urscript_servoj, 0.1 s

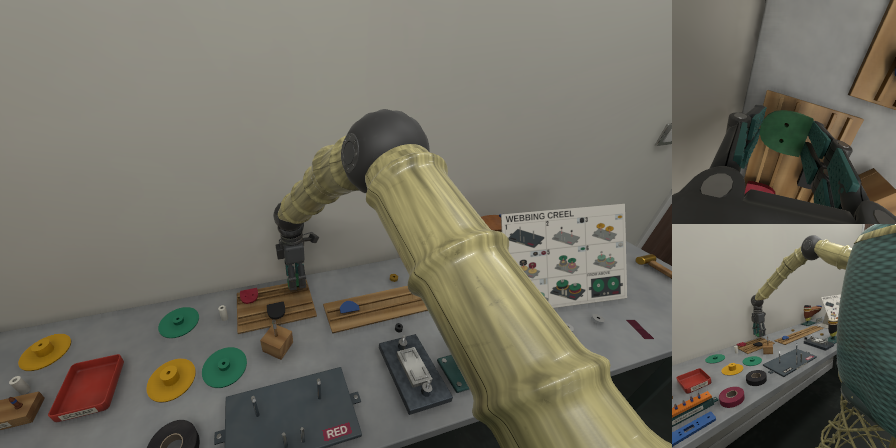R joints 114 -15 18 67 -15 -48 106, 870 115 63, 0 0 -100, -97 -26 0, 57. Torso joints 688. Base. Camera 139 -1 737, 84 -1 -54, -2 -100 0
servoj([1.9943, -0.2668, 0.3211, 1.1641, -0.2555, -0.8342, 1.8540])
rq_move(126)
set_torso([0.688])
set_base([0.000, 0.000, 0.0000])

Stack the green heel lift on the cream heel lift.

servoj([1.9974, -0.2580, 0.3352, 1.1643, -0.2726, -0.8441, 1.8633])
rq_move(144)
set_base([0.000, 0.000, 0.0004])
